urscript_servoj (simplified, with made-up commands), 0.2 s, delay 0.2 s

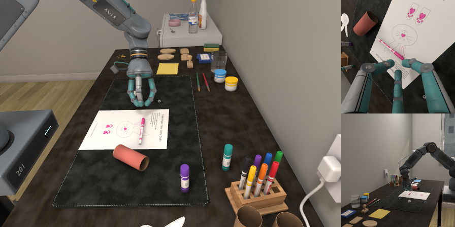R joints -36 45 90 -50 79 -60, 508 188 72, 0 -53 -85, 1 85 -53, 20, tips 0 -18 146, 16 9 146, -15 9 147. Torso joints 419. Camera 616 -456 480, -1 81 -58, 100 -2 -5
servoj([-0.6204, 0.7902, 1.5772, -0.8788, 1.3806, -1.0479])
rq_move(219)
set_thumb([0.000, -0.018, 0.146])
set_index([0.016, 0.009, 0.146])
set_middle([-0.015, 0.009, 0.147])
set_torso([0.419])

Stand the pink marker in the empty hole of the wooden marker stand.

servoj([-0.5863, 0.8178, 1.6442, -0.8761, 1.2647, -0.9789])
rq_move(253)
set_thumb([0.000, -0.008, 0.143])
set_index([0.004, 0.002, 0.141])
set_middle([-0.003, 0.002, 0.141])
